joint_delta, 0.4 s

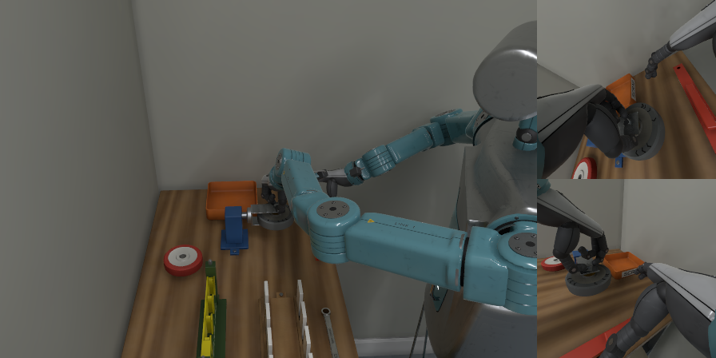R joints 32 63 -52 129 13 -58 111, 470 -219 960, 32 50 -80, 87 -48 5, 96, tips 15 -36 107, 21 130 107, 4 130 108. L joints 86 -8 -91 56 65 -51 28, 553 -151 983, 0 0 -100, -73 68 0, 5, tips 16 -32 107, 18 -61 107, 6 -43 74. Torso joints 357. Base. Camera 246 848 1745, 26 -80 -54, -95 -31 0

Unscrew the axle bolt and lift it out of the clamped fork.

R501499500500500499500500t499500500i500500501m500500500 L500533503537496498504498t502498499i499501500m500500501 B500500499
